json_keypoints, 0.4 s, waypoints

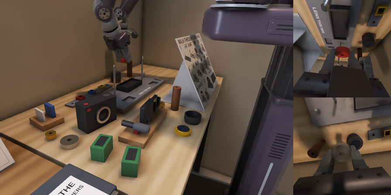R 566 -144 121, 1 0 -100, 5 100 0, 44. L 471 -2 161, -11 -53 -84, 97 -23 2, 36. Base. Camera 86 725 331, 32 -86 -40, -93 -37 5
{"right": {"points": [565.5, -143.1, 240.8, 564.7, -175.6, 120.9, 568.0, -111.7, 120.7]}, "left": {"points": [484.6, 61.6, 262.0, 498.7, -8.8, 161.7, 443.8, 4.1, 160.8]}, "base": [0.0, 0.0, 0.000]}

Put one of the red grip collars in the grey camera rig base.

{"right": {"points": [480.0, -194.9, 214.9, 466.9, -218.6, 95.0, 493.9, -172.1, 94.9]}, "left": {"points": [453.4, 171.1, 296.6, 472.3, 107.8, 195.9, 452.4, 105.7, 195.5]}, "base": [0.1, -0.1, 0.000]}
